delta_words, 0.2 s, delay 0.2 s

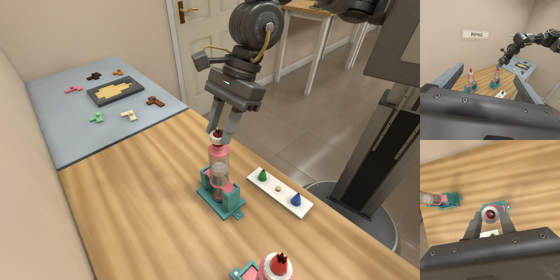R 2 300 356, -33 91 -27, -63 0 78, 36. L 458 78 174, -99 7 15, 16 9 98, 110. Base. Camera 536, -4 67 74, 100 6 0

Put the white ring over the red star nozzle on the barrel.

R down 11 away 1 close 11 L right 0 B500500500
